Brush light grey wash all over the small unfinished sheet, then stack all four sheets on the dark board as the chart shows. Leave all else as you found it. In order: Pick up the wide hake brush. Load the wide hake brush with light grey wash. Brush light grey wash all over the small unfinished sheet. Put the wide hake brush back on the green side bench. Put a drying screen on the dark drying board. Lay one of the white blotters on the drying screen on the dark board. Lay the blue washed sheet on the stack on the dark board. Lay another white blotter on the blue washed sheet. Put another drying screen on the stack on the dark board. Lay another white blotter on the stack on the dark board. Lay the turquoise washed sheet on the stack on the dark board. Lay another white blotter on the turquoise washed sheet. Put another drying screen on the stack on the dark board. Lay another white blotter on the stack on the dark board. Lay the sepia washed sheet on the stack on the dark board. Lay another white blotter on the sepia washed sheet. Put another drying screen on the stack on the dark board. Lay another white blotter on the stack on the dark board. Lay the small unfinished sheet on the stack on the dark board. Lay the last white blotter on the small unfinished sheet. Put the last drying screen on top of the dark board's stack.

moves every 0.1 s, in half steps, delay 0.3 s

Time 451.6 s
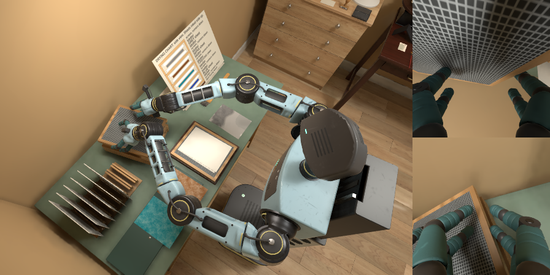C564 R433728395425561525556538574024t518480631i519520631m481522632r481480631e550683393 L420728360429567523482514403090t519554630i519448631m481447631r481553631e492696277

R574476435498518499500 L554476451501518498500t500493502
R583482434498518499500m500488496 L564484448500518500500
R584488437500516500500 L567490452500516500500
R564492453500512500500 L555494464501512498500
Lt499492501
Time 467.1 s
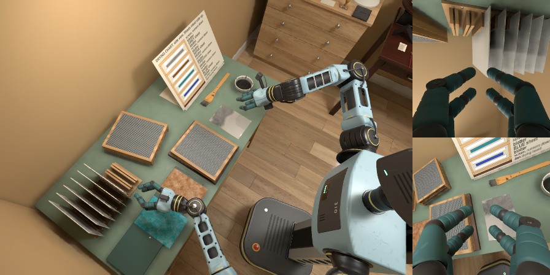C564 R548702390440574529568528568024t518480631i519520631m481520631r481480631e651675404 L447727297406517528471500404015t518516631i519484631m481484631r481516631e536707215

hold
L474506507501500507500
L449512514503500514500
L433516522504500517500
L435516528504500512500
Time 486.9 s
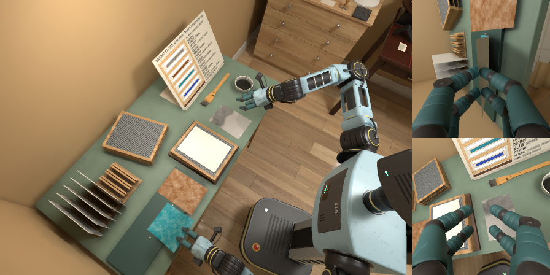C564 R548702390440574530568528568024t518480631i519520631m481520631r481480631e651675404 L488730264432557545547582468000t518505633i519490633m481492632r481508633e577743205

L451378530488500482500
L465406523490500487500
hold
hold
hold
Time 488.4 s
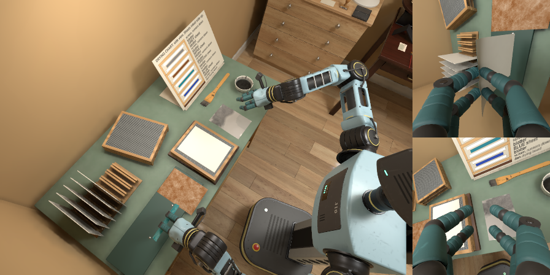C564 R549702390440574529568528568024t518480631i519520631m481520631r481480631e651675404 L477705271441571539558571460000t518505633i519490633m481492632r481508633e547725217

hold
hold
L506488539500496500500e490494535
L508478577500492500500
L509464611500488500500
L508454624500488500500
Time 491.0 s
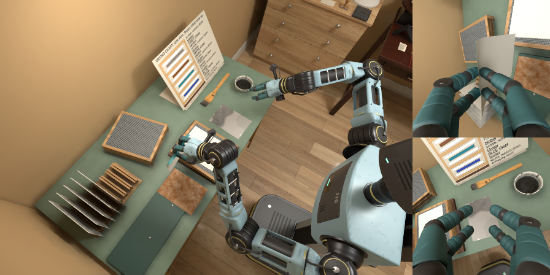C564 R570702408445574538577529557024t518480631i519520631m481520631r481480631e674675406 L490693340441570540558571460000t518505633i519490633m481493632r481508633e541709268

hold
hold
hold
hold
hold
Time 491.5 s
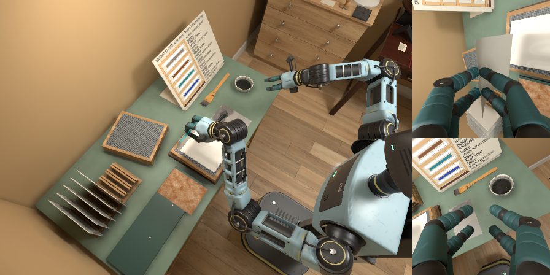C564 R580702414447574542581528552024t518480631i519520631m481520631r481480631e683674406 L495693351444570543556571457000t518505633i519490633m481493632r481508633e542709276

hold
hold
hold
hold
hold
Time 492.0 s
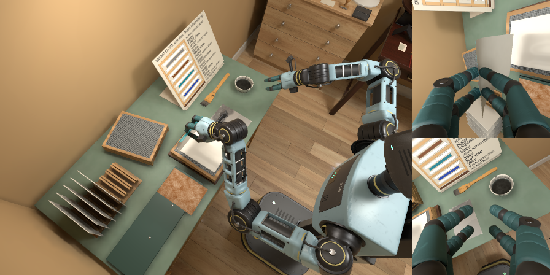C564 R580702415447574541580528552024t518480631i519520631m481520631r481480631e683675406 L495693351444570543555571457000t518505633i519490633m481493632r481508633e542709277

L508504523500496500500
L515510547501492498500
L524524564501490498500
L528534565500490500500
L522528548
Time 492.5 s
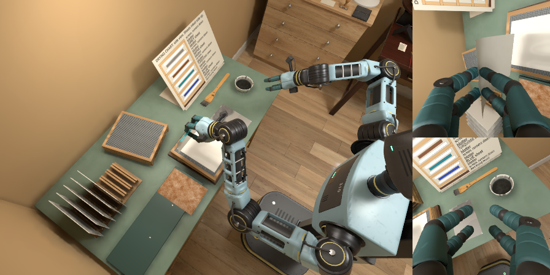C564 R580702415447574541581528552024t518480631i519520631m481520631r481480631e683675406 L496693354443571542556571457000t518505633i519490633m481493632r481508633e543708278

L514518525
hold
hold
hold
hold
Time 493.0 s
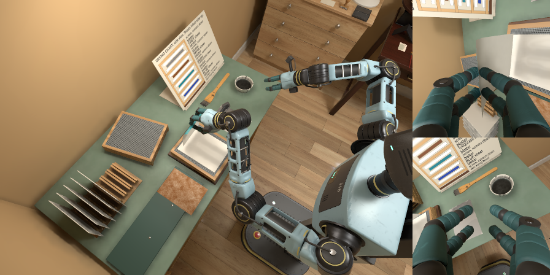C564 R580702415447574541581528552024t518480631i519520631m481520631r481480631e683675406 L499698363441571539558571460000t518505633i519490633m481493632r481508633e546708283

hold
hold
L516524487
L533546477503500499500
L551566465
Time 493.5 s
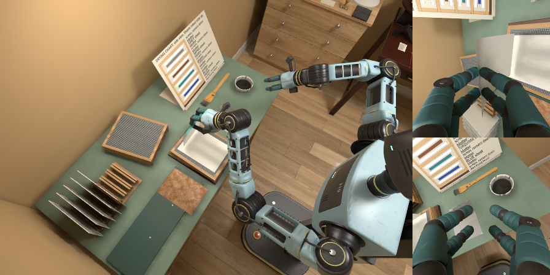C564 R580702415447574541580528552024t518480631i519520631m481520631r481480631e683675406 L500698363441571540558571460000t518505633i519490633m481493632r481508633e547708284

L563570456
L570572450
L572572449
L570580450501500503500
L566586455504498506500
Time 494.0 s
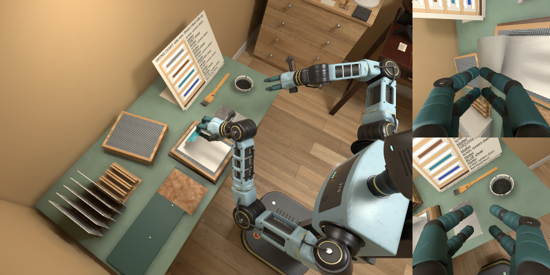C564 R580702415447574541580529552024t518480631i519520631m481520631r481480631e683675406 L508709357442570541558571461000t518504633i519490633m481493632r481508633e549719277

L557592460505500509500
L551592465505500509500
L542588470505500509500e529550428
L536584474505500509500
L529576477505500509500
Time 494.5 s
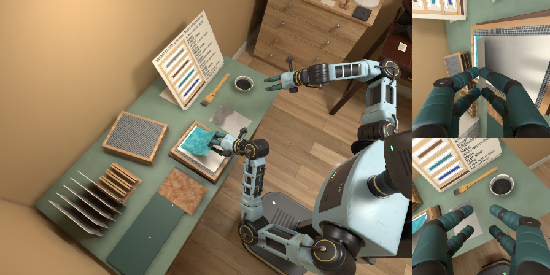C564 R580702415447574541580529552024t518480631i519520631m481520631r481480631e683675406 L520725349439567542555574463000t518504633i519490633m481492632r481508633e556733265

L523568481506500507500
L516546487
hold
hold
hold
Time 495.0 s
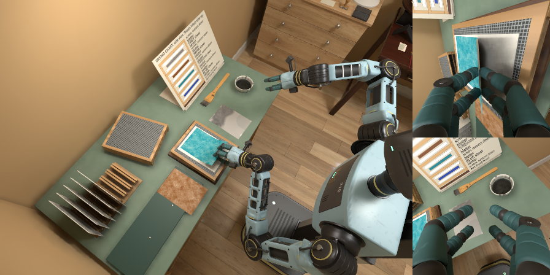C564 R580702415447574541580528552024t518480631i519520631m481520631r481480631e683675406 L525739346435562544551579465000t518504633i519490633m481492632r481508633e561740253

hold
hold
hold
hold
hold
L499498497
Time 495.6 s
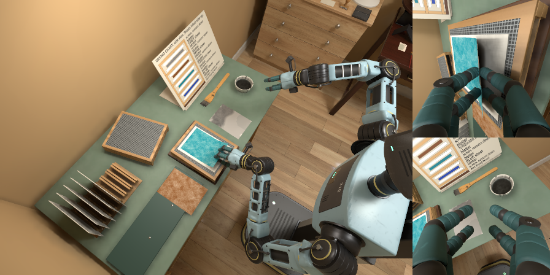C564 R580702415447574541580528552024t518480631i519520631m481520631r481480631e683675406 L526740345435562545551579466000t518504633i519490633m481492632r481508633e561741252

hold
hold
hold
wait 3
L498496499m500505498
L496492500499500497500t500500499i500502498m500500499r500499498
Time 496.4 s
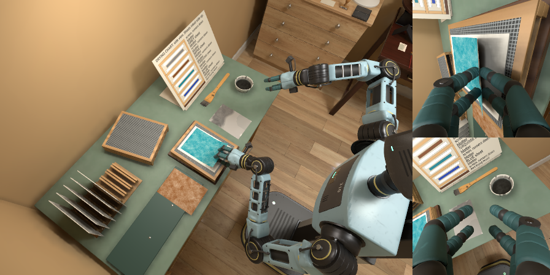C564 R580702415447574541580528552024t518480631i519520631m481520631r481480631e683675406 L525740345435562545551579466000t518504633i519490633m481492632r481508633e561740252

L492488503497500497500t500510499i500494499m500492500r500508499
L492486503t500516499i500489499m500487500r500513499
L499486497497500497500t500514499i500489499m500488499
L510488491498500495500
L525490482496500494500
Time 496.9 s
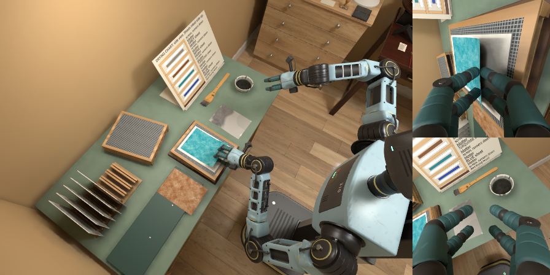C564 R580702415447574541580528552024t518480631i519520631m481520631r481480631e683675406 L525739346436563544552578465006t518510632i519488632m481489632r481511632e561740254

L534490475496500494500i500499500
L536470474
L534446475497500497500
L528420479
L525412482
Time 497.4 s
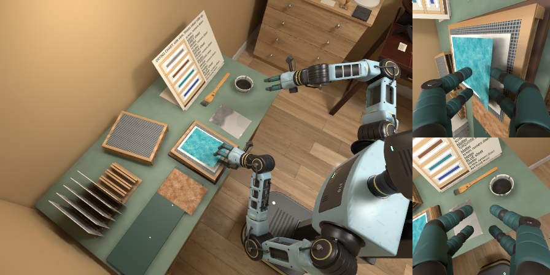C564 R580702415447574541580528552024t518480631i519520631m481520631r481480631e683675406 L528737344438566543554575463026t518521631i519479631m481479631r481521631e561740254

L516430487
hold
L504480495
hold
hold
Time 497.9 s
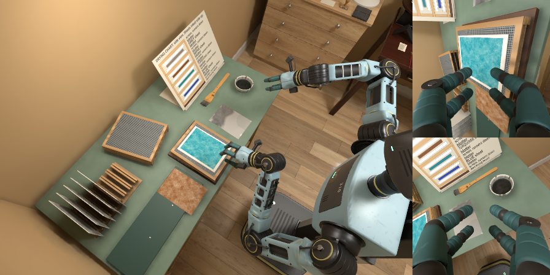C564 R580702415447574541581528552024t518480631i519520631m481520631r481480631e683675406 L533724340439567542555574462026t518521631i519479631m481479631r481521631e559737261

hold
Le489492496
Le458474485
Le428450475
Le408430467
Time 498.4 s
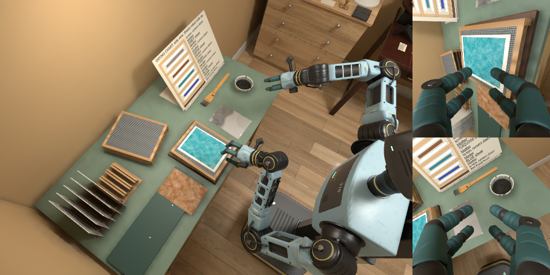C564 R580702415447574541580528552024t518480631i519520631m481520631r481480631e683675406 L533722340439567542555574462026t518521631i519479631m481479631r481521631e559737261

Le402412465
Le406400466
Le415396470
Le440418478
L498500495
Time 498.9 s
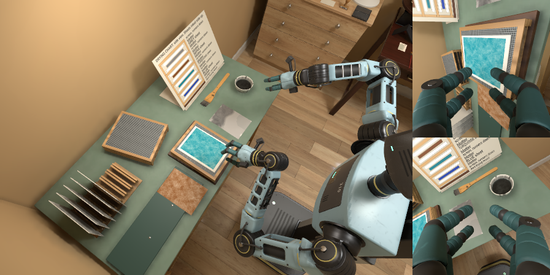C564 R580702415447574541580528552024t518480631i519520631m481520631r481480631e683675406 L533722341438566542555575463026t518521631i519479631m481479631r481521631e544725256

hold
hold
hold
hold
L479506494490504509500t500495500i500505500m500504501r500495500
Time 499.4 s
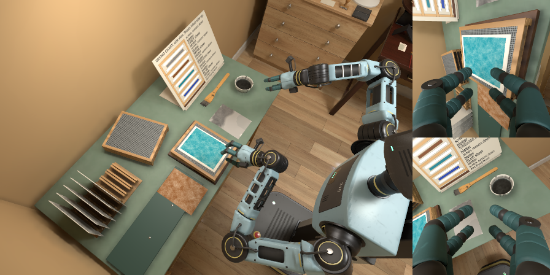C564 R580702415447574541580528552024t518480631i519520631m481520631r481480631e683675406 L533722340438567542555575463026t518521631i519479631m481479631r481521631e536715253

L456512491477508519500
L433518484469512529500m500504500
L422518479465514533500i500503499m500503499r500496499
L414518474462516534500i500501500m500502500r500499500
L409516468462516534500m500501500
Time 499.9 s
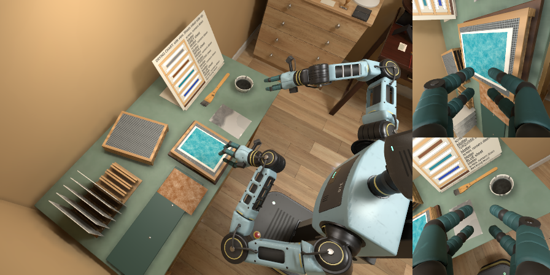C564 R580702415447574541580528552024t518480631i519520631m481520631r481480631e683675406 L528724340435566538549575455017t518516631i519483631m481482631r481517631e535713252

L405516464463516533500
L401516458463514533500e485468451
L397514452463514533500
L392512448462514534500
L389510442462516534500
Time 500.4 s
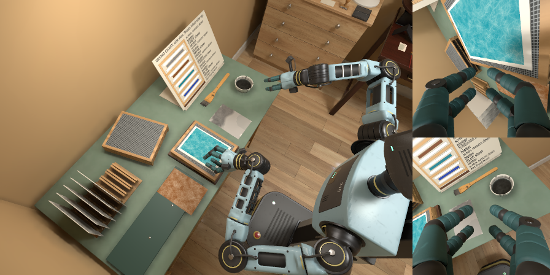C564 R580702415447574541580528552024t518480631i519520631m481520631r481480631e683675406 L510727334425558530527569433016t518516631i519484631m481484631r481516631e532708244

L387512437462516534500
L386510430462516534500
L383508427464516535500
L383506421462516534500e506474438
L382504418464516535500e507472440
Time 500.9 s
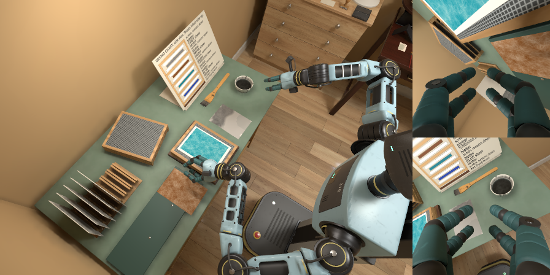C564 R580702415447574541580529552024t518480631i519520631m481520631r481480631e683675406 L489730324415547525505554416016t518516631i519484631m481484631r481516631e531703233

L382502413462516534500
L380502408463514533500
L382500403463514533500
L381498398463514533500
L385496395462516534500
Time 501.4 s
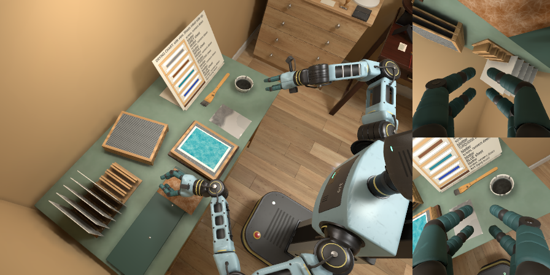C564 R580702415447574541580528552024t518480631i519520631m481520631r481480631e683675406 L465731309409533524486531406016t518516631i519484631m481484631r481516631e533698222

L390494398465516533500
L421494423473512524500
L455496452
hold
hold
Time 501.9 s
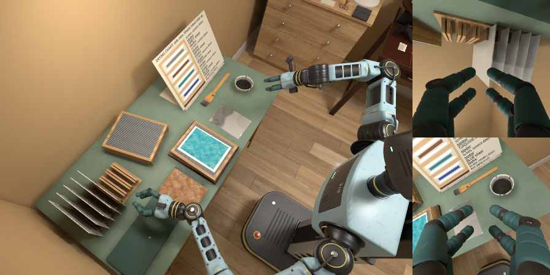C564 R580702414447574541580528552024t518480631i519520631m481520631r481480631e683675406 L443730290406519527473504404016t518516631i519484631m481484631r481516631e535696214

hold
hold
hold
hold
L502498501
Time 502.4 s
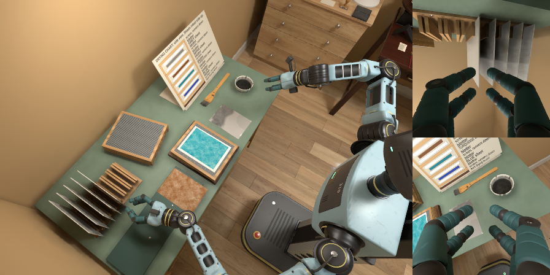C564 R580702414447574541581528552024t518480631i519520631m481520631r481480631e683675406 L441730288406518528472500404016t518516631i519484631m481484631r481516631e536696213

L503498503
hold
hold
hold
hold
L475504507503500510500e489506528
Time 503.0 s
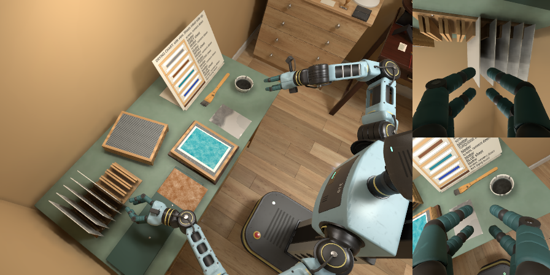C564 R580702414447574541581528552024t518480631i519520631m481520631r481480631e683675406 L441730288406518528472500404016t518516631i519484631m481484631r481516631e536696213

L449510514504500517500e484522552
L435514523506500517500e481532568
L433514527503500514500e481532574
L440512530e483524575
L449506531
L465502523501500503500
